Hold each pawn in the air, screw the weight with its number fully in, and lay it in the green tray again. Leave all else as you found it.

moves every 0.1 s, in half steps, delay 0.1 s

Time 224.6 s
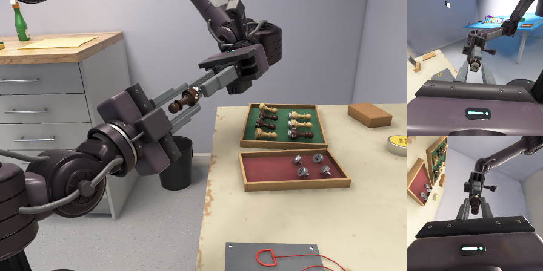C525 R493537369559485579453414519025e377546325 L494537371439516422426523563030e476478464

R496498500433518416500 L496496502567482584500
R496500500430518411500 L496496504568480589500
R498498500430518411500 L494498503570480589500
R498496500430520411500 L494498501570482589500
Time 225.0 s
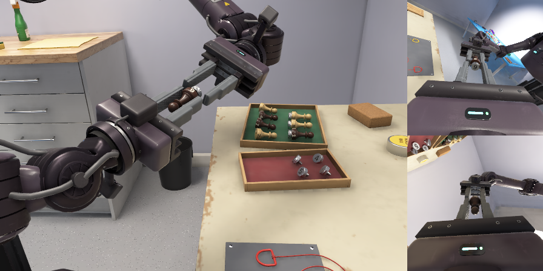C525 R493537369561487578421477557025e374546319 L494537371440516422429445544030e474480468

R496498500430520411500 L496496502568482589500
R496498500430520411500 L496496502568482589500
R496498500430518411500 L496496504570482589500
R498496500430518411500 L496496504570482589500
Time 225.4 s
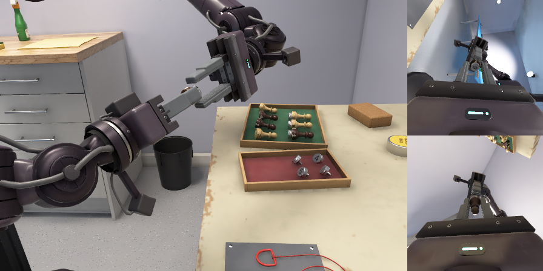C525 R493537369563486576444560557025e371544311 L494537370439516422483402494030e472483470

R498496500432520413500 L494496503570482587500
R496498500432520411500 L494496503570482587500e498514504
R496498500432518411500 L494496503568480587500
R496498500434518414500 L494498503566482586500
